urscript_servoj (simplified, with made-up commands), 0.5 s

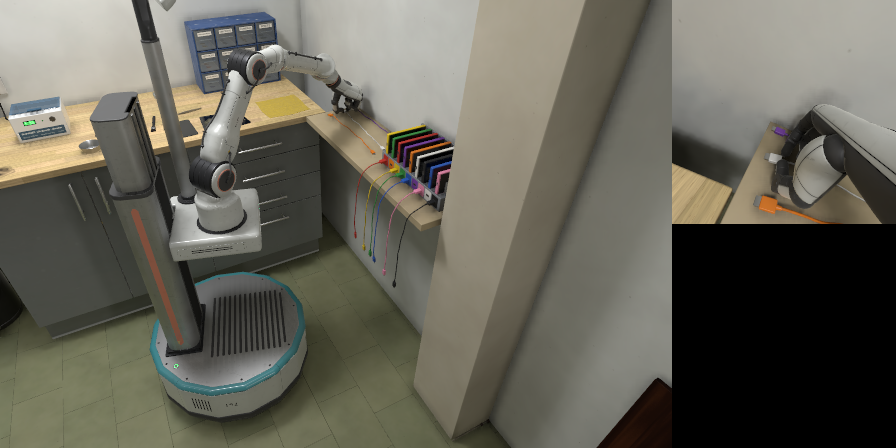R joints -46 30 81 -28 36 40, 601 549 906, -4 23 -97, 97 23 1, 0, tips 25 50 155, 26 80 156, 9 63 92, -14 59 82, -31 59 74. Torso joints 392. Base. Camera 241 -1273 1728, 13 78 -61, 98 -18 -1
servoj([-0.7973, 0.5322, 1.4089, -0.4906, 0.6331, 0.6998])
rq_move(254)
set_thumb([0.025, 0.050, 0.155])
set_index([0.026, 0.080, 0.156])
set_middle([0.009, 0.063, 0.092])
set_ring([-0.014, 0.059, 0.082])
set_little([-0.031, 0.059, 0.074])
set_torso([0.392])
set_base([0.000, 0.000, 0.0000])

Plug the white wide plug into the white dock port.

servoj([-0.7945, 0.5318, 1.4182, -0.4856, 0.6169, 0.7059])
rq_move(255)
set_thumb([0.025, 0.054, 0.153])
set_index([0.026, 0.076, 0.156])
set_middle([0.009, 0.064, 0.092])
set_ring([-0.014, 0.060, 0.081])
set_little([-0.030, 0.058, 0.075])
set_base([0.000, 0.000, -0.0004])
